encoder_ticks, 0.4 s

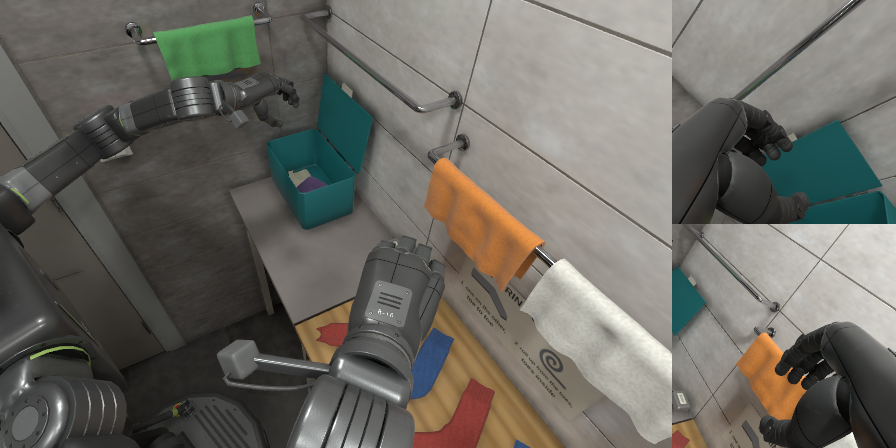R joints 112 99 -64 108 114 -65 -6, 356 -428 1374, 53 23 -82, 75 32 57, 41, tips 15 19 124, 21 75 126, 4 75 126, -13 76 122, -28 78 109. L joints 90 23 -64 94 28 -80 58, 622 56 1295, 57 -2 -82, -82 5 -57, 41, tips 15 -18 124, 21 -75 125, 4 -75 125, -13 -75 121, -27 -77 109. Torso joints 376. Base. Camera 126 -558 1755, 50 47 -73, 68 -73 0
3325,3174,1321,3279,3340,1312,1975,41,15,19,124,21,75,126,4,75,126,-13,76,122,-28,78,109,3070,2310,1319,3118,2363,1139,2709,41,15,-18,124,21,-75,125,4,-75,125,-13,-75,121,-27,-77,109,376,0,0,2048

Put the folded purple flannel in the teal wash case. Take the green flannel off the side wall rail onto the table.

3327,3170,1325,3275,3339,1307,1978,41,15,19,124,21,75,125,4,75,125,-13,76,122,-28,78,109,3080,2241,1311,3065,2369,1176,2695,41,15,-18,124,21,-75,125,4,-75,125,-13,-75,121,-27,-77,109,374,0,0,2098
